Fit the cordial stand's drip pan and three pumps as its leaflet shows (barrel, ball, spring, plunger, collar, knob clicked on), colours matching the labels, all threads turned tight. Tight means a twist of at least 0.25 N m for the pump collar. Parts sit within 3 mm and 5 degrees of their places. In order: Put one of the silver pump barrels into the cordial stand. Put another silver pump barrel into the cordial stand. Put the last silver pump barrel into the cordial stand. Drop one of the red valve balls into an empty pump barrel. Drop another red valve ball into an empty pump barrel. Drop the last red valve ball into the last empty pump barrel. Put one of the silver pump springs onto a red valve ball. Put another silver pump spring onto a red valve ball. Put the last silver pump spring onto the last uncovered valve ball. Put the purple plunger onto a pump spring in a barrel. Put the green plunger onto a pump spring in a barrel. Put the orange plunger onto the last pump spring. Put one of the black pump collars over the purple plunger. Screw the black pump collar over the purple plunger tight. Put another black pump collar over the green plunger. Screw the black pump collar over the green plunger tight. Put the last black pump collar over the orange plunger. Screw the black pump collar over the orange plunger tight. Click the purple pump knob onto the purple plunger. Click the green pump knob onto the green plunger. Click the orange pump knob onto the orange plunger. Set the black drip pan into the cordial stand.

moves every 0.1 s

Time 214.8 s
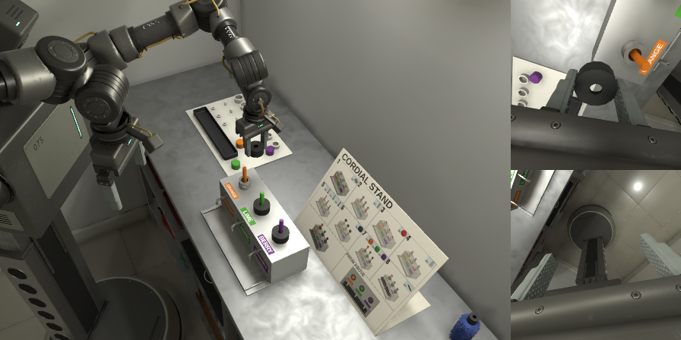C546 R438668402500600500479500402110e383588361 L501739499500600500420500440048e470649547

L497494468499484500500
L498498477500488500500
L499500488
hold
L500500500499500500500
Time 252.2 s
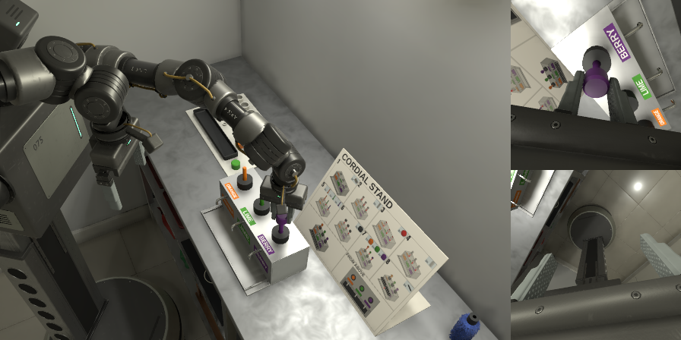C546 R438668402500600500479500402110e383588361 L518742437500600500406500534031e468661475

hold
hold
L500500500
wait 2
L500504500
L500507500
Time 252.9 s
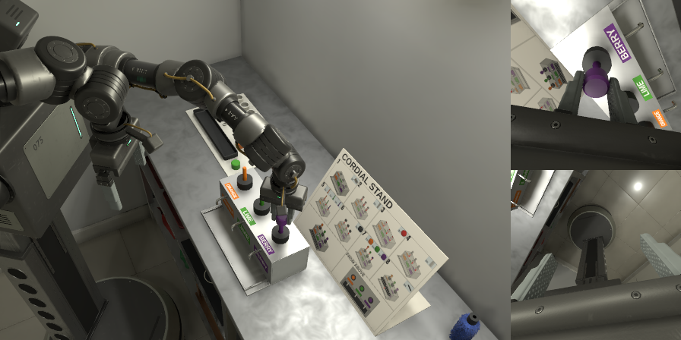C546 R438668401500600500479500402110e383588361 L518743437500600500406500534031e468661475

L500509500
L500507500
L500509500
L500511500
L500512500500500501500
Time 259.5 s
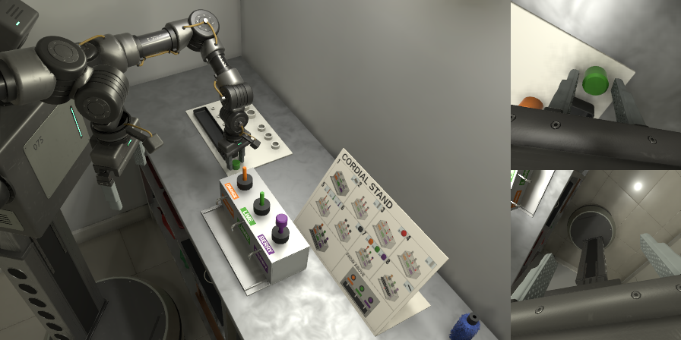C546 R438668402500600500479500402110e383588361 L483789534500600500427500432044e458682575

hold
hold
L499500500500500500474
hold
hold
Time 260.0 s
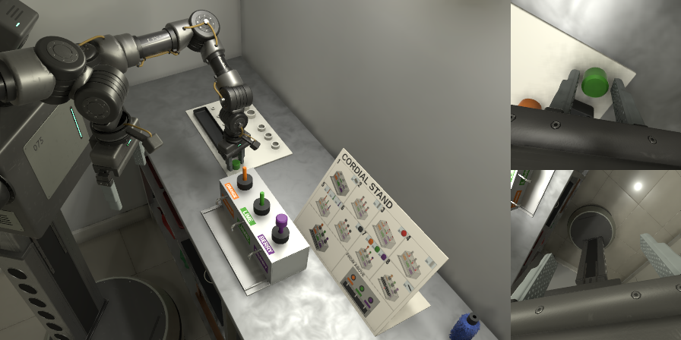C546 R438668402500600500479500402110e383588361 L483789534500600500427500432036e458682574

hold
hold
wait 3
L500488500
L501474499
L503456496500501500500
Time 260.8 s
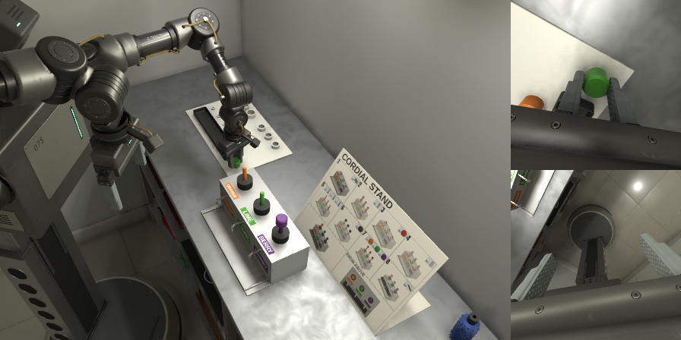C546 R438668402500600500479500402110e383588361 L483785534500600500427500432031e458679576

L505447491500503500500
L509442483500505500500e504466494
L513443475501507500500
L518448466501510500500
L520454459500512501500
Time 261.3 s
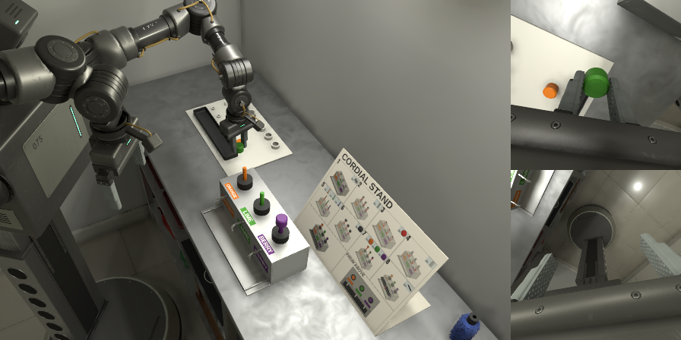C546 R438668402500600500478500402110e383588361 L488760525501600500421501439031e460665572

L521459454500514501500
L521463451500515500500e521473455
L520467447500516500500e520467447
L518471445500517500500e517469446
L516474442500518500500e515475444
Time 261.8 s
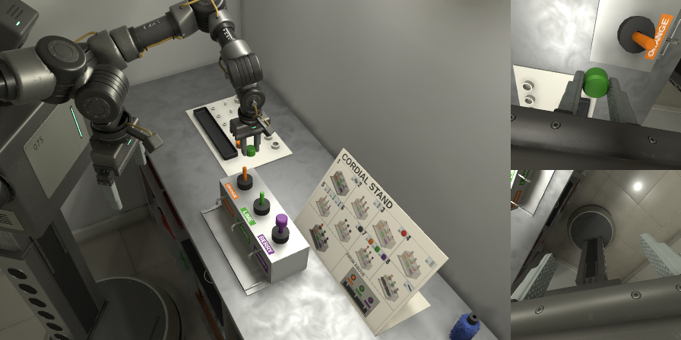C546 R438668402500600500479500402110e383588361 L498742501500600500408500460031e469651550

L514479441500519500500
L511483439500520500500
L509487437500521499500
L504492437500521499500
L500498440499520500500e503497444
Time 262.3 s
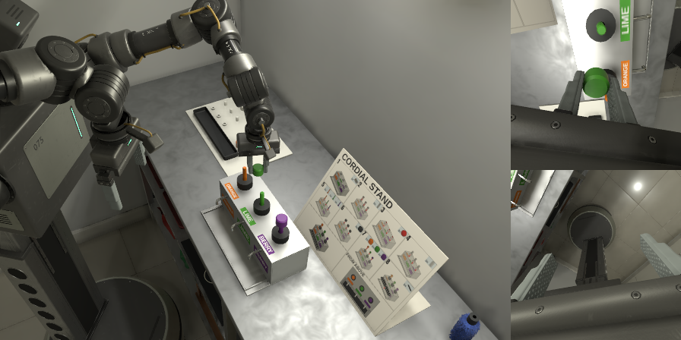C546 R438668402500600500479500402110e383588361 L502735472500600501400500492031e474646523

L498505452499516500500
L498509468499511500500
L498508485
L499504495
L500501500500500499500
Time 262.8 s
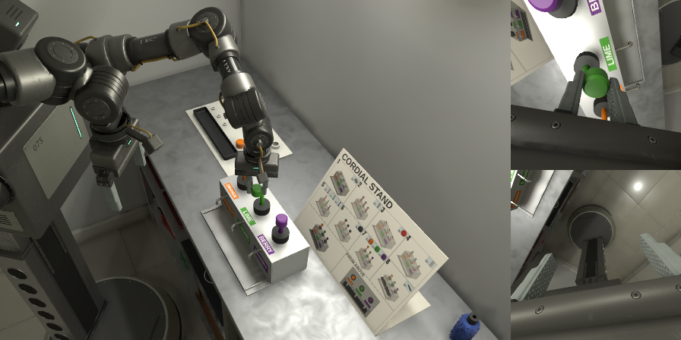C546 R438668401500600500479500402110e383588361 L501737458500600500400500508031e474647509

hold
hold
hold
hold
hold
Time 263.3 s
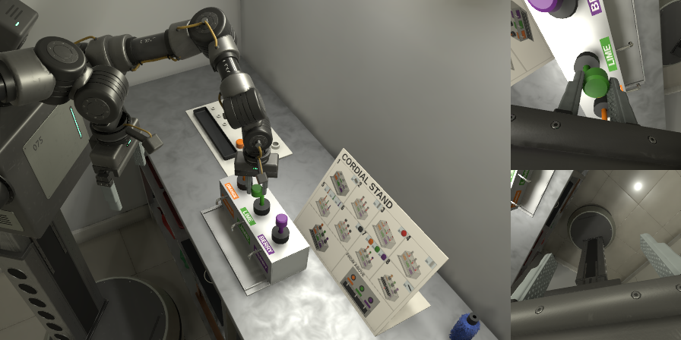C546 R438668401500600500479500402110e383588361 L501737458500600500400500508031e474647509

hold
hold
hold
hold
L503502504
L507504508
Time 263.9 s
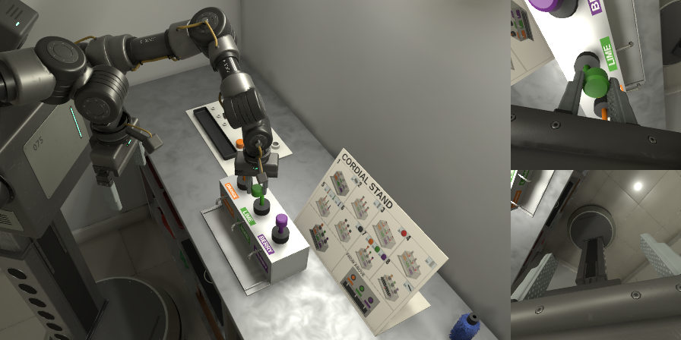C546 R438668401500600500479500402110e383588361 L502738458500600500400500508031e474647509

L510505510
L510505509
L506505506
L502505503
L500505500
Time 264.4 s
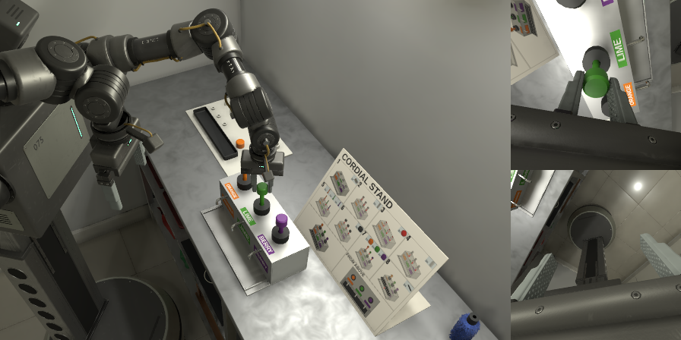C546 R438668402500600500479500402110e383588361 L505740462500600500400500508031e475649511

L500506500
L500506500
L500505500
L500503500
hold
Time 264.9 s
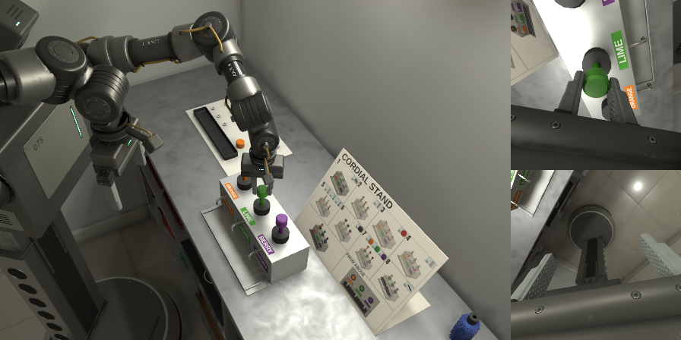C546 R438668402500600500479500402110e383588361 L505743461500600500400500508031e476651511

hold
hold
L499503500
L499507500
L500509500
L500508500
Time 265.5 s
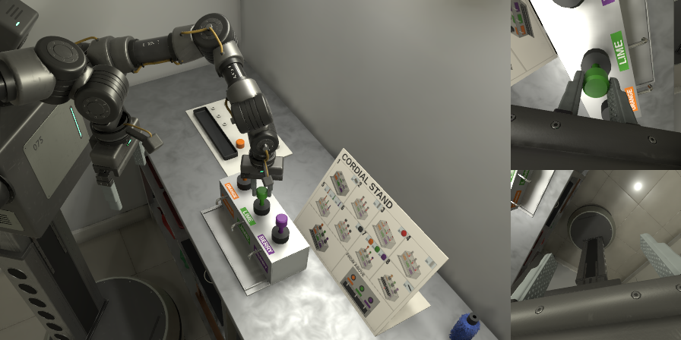C546 R438668402500600500479500402110e383588361 L505744461500600500400500508031e476652511

L500509500
L500512500
hold
L501510501
L501504501
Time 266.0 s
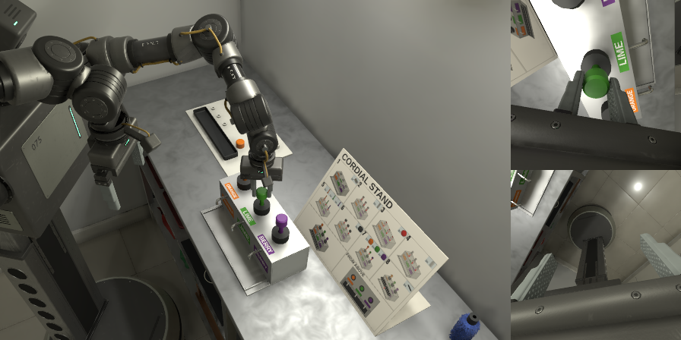C546 R437668402500600500479500402110e383588361 L505745461501600500400501508031e476653511

L500498501
L500492501
L500487501
L499486500
L499490500500500500500
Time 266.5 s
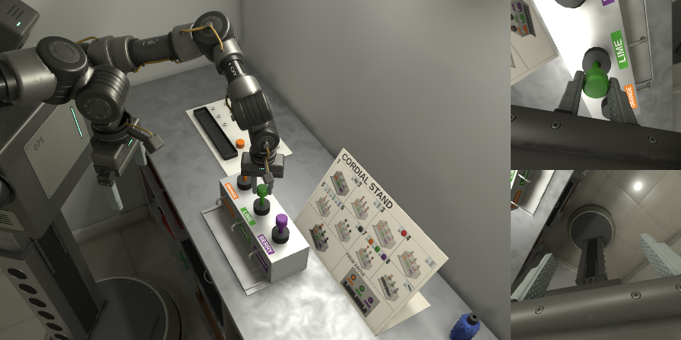C546 R438668402500600500478500402110e383588361 L505741462500600500400500508031e475650511

L500494500
hold
hold
hold
hold
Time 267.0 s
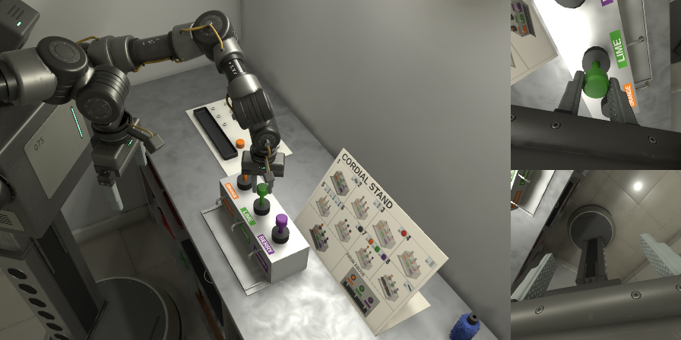C546 R439668401500600500478500402110e383588361 L505741462499600500400499508031e475650511

L499500500
L500505500
L500509500
L499512500500500500513
L499509500
